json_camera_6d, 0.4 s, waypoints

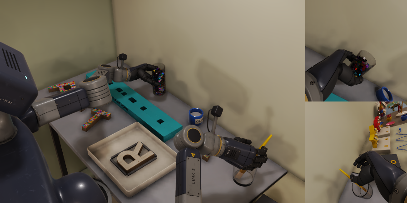R 314 138 1049, 62 -2 78, 71 44 -56, 32, tips 15 23 124, 21 71 125, 4 70 125, -12 71 122, -28 73 109. L 27 -98 1481, 89 46 3, -30 62 -73, 51, tips 14 -13 124, 23 -78 125, 6 -80 125, -10 -41 57, -22 -41 52. Base. Camera 926, -2 -80 -59
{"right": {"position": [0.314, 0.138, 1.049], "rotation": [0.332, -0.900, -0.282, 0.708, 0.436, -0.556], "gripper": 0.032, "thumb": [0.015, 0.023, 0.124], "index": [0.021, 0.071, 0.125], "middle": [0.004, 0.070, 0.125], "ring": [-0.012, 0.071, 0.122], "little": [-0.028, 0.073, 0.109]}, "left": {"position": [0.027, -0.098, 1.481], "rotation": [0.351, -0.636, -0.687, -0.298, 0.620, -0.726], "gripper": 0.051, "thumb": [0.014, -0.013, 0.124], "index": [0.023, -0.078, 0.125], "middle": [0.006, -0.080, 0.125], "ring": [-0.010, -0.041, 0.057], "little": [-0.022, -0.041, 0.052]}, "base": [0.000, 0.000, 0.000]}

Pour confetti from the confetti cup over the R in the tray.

{"right": {"position": [0.314, 0.138, 1.049], "rotation": [0.332, -0.900, -0.282, 0.708, 0.436, -0.555], "gripper": 0.033, "thumb": [0.015, 0.023, 0.124], "index": [0.021, 0.071, 0.125], "middle": [0.004, 0.070, 0.125], "ring": [-0.012, 0.071, 0.121], "little": [-0.027, 0.072, 0.110]}, "left": {"position": [0.022, -0.077, 1.431], "rotation": [0.361, -0.401, -0.842, -0.394, 0.753, -0.527], "gripper": 0.037, "thumb": [0.016, -0.026, 0.123], "index": [0.023, -0.072, 0.125], "middle": [0.006, -0.074, 0.124], "ring": [-0.010, -0.042, 0.056], "little": [-0.021, -0.042, 0.051]}, "base": [0.000, 0.000, 0.000]}
